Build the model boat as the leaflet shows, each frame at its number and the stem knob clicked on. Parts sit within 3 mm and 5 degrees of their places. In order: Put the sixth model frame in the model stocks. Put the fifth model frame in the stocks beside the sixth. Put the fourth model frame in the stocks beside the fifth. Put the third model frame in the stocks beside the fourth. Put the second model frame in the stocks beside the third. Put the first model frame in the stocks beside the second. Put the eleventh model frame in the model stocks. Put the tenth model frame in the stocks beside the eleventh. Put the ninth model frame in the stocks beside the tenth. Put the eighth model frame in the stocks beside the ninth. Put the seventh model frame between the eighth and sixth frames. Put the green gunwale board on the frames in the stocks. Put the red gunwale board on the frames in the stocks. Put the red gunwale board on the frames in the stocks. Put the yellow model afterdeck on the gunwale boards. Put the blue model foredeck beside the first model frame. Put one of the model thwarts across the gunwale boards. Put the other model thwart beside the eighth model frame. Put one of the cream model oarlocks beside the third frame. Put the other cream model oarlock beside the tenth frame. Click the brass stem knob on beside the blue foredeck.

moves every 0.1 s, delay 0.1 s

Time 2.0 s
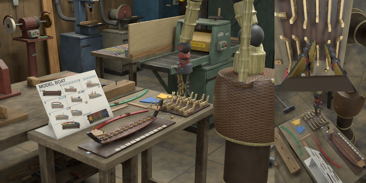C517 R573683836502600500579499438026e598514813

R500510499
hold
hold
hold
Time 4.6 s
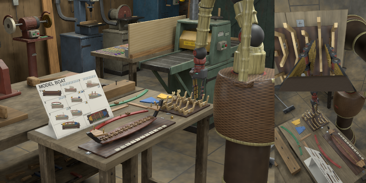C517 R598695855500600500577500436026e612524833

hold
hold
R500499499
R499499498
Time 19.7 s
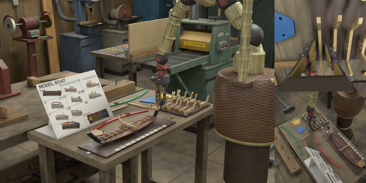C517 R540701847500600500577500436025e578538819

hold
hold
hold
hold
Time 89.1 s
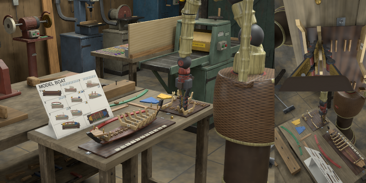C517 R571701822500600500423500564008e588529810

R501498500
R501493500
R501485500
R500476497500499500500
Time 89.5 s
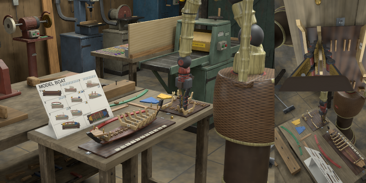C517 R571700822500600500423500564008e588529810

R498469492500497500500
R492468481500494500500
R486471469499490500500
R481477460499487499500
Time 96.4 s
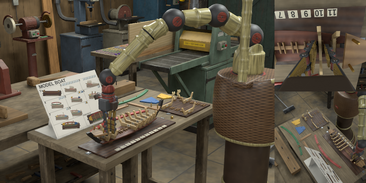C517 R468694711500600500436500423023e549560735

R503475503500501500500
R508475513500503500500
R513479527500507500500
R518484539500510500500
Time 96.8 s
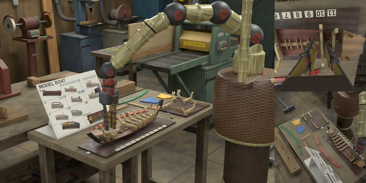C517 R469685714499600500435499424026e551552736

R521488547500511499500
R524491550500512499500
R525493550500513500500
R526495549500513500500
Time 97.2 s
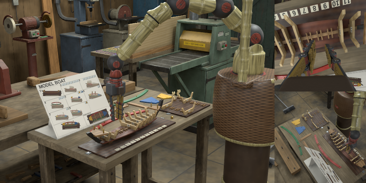C517 R477680733499600499423499436027e555540747

R527496549501513499500
R528497549501513499500
R528498548500512499500
R529498548500512500500
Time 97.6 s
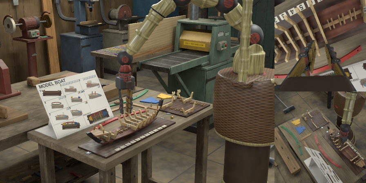C517 R488680754499600500412499452027e560532758

R529499548501513500500
R530499547501513499500
R531498546501513499500
R532498546501513500500
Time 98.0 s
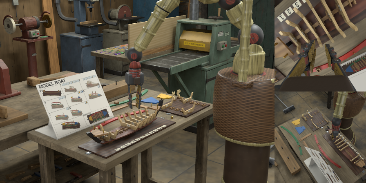C517 R500680775499600499405499469027e565527770

R533499545501513500500
R533499545500513499500
R533499545500513499500
R534499544501513500500
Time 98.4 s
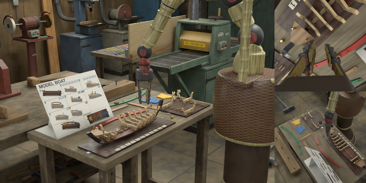C517 R514680794499600499401499489027e571523782

R535498543501512500500
R536499542501512499500
R536499543501513499500
R537499542500513499500
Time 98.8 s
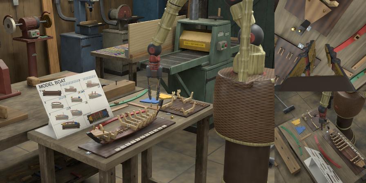C517 R528680813499600500400499507027e578520793

R537498542500513500500
R538499541501513500500
R539500540501513499500
R540500539501513499500
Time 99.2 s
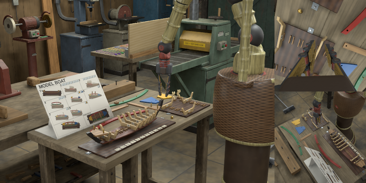C517 R544680831499600499404499527027e587519805

R540501539501513500500
R540503538501512500500
R540504538501512499500
R541507537501513499500
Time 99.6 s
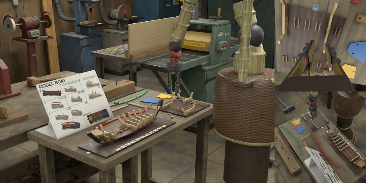C517 R561682848499600500411499545027e596519816

R541510536501512499500
R537515531500511499500
R529520524500509500500
R518522515501505500500
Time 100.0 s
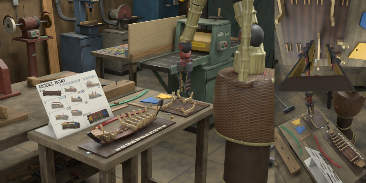C517 R578686863499600499420500560027e605523827

R508518506
R502511501
hold
R500500498
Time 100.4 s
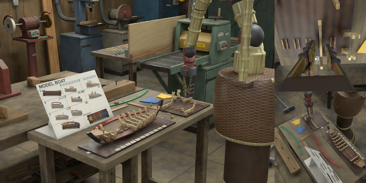C517 R583695868499600500423500564027e607529833

hold
hold
hold
hold
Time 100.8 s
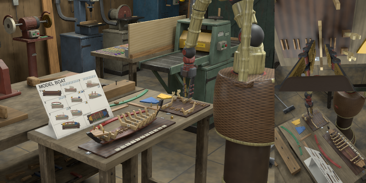C517 R583695867499600500423500564027e606529833

R499499498
hold
hold
R501498499500501500500
hold
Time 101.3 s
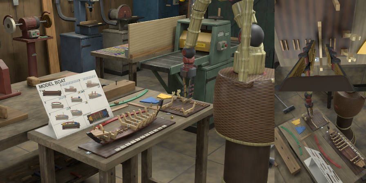C517 R583695867500600500423500563027e606530832

hold
R500501500
R500505500
R500509500
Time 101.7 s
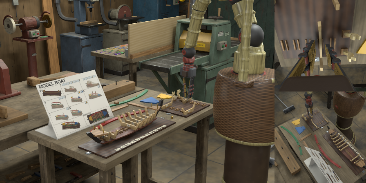C517 R583695867500600500423500564027e606530833

R500510500
R500509499
R501506498
R501502499
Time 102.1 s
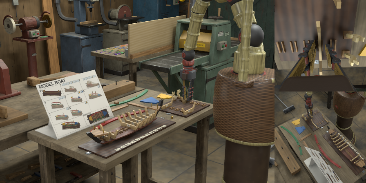C517 R583700867500600500423500564027e605534835

hold
hold
R500498499500500500474
hold
hold
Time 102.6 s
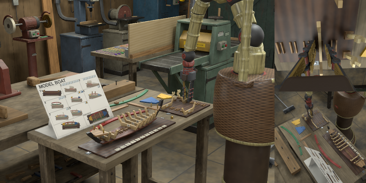C517 R583701867500600500423500564027e604534835

hold
hold
hold
hold
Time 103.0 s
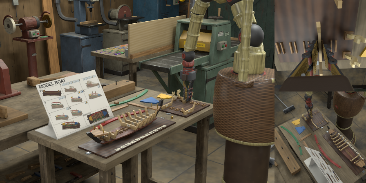C517 R583701867500600500423500564011e604534835

hold
hold
hold
R501497499
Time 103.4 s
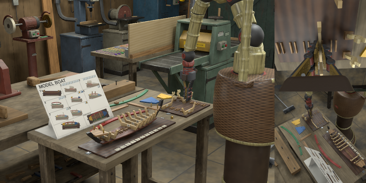C517 R583701867500600500423500564008e604534835

R501492499
R500484499
R497473497500499500500
R493464492500498500500
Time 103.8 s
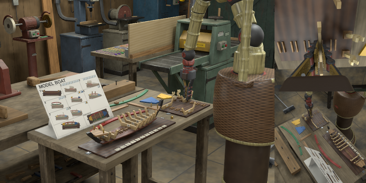C517 R583698867500600500423500564008e605532834

R482463484500495500500
R471467475500491499500
R464475468500488499500
R460481464500487500500
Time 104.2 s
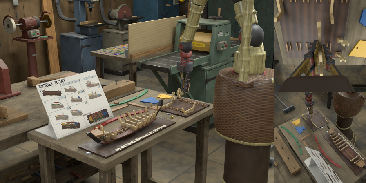C517 R575684861500600501419499558008e604521824

R460487462499487501500
R460489461499487501500
R461492460499486500500
R461494460499486500500
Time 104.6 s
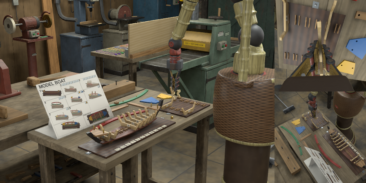C517 R558678845500600501409500541008e595516812

R462496460499486501500
R463497459499486501500
R464498458499486501500
R464498457499486501500
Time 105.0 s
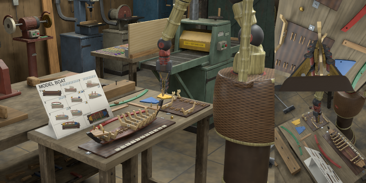C517 R541676828501600501402500522008e587516801

R465498457499486501500
R466497456499486501500
R467498455499486501500
R467498455499486500500
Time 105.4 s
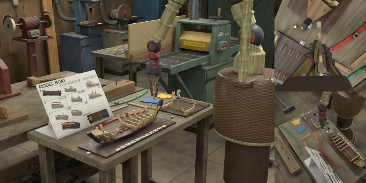C517 R525675810500600501400500501008e579518789

R468498454499486500500
R468498454499486501500
R470498453499486501500
R471498452499486501500
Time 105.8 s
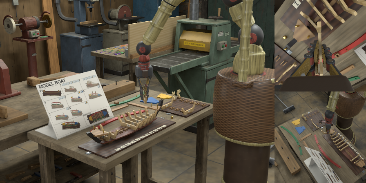C517 R510675790501600501402501480008e571521778

R472497452499486501500
R473497452499487500500
R474498452499487500500
R474498451499486501500
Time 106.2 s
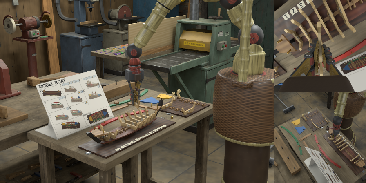C517 R498675769501600501408501461008e566525766

R475500450499486501500
R476500450500486501500
R478503450500486500500
R478505450499487501500
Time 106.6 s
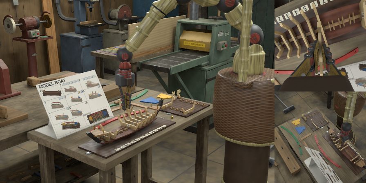C517 R486675747500600501418501443008e560531754

R480510451499487501500
R481514453499488501500
R486521461499490501500
R491525473499493501500
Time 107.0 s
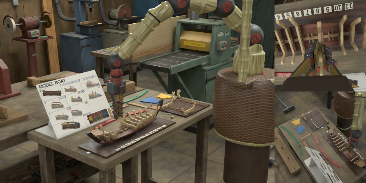C517 R476680726500600501431501428008e555542743

R496523487499496501500
R499515496
R502507501
hold
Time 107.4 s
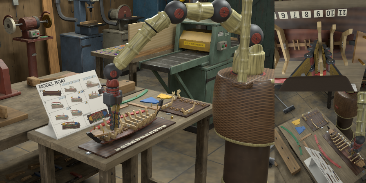C517 R473690718500600501436501423008e551552738

hold
hold
hold
hold
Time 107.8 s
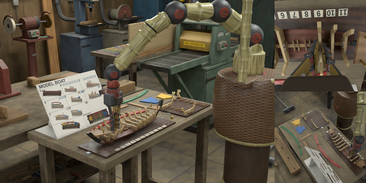C517 R473690718500600500436500423008e551552738

R502497501
hold
hold
R502498501
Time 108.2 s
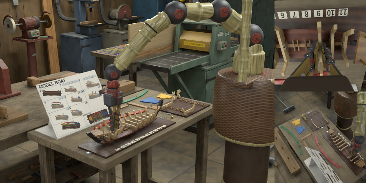C517 R473690719500600500436500423008e552552738

hold
hold
R502499500
R503501501499500501500
R503503501498500501500
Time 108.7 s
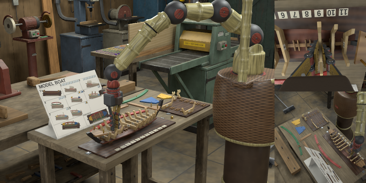C517 R473691719500600500436500423008e551552738

R502503501
R502503500
R502503500
R502504500
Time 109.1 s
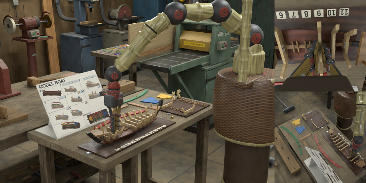C517 R473693719499600498436498423008e551553739

R502504500
hold
hold
hold
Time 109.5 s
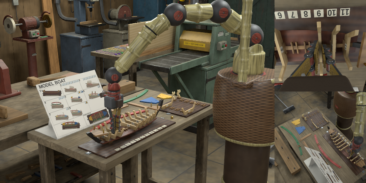C517 R474694719499600498436498423008e551554739

hold
R502498501500500500515
hold
hold
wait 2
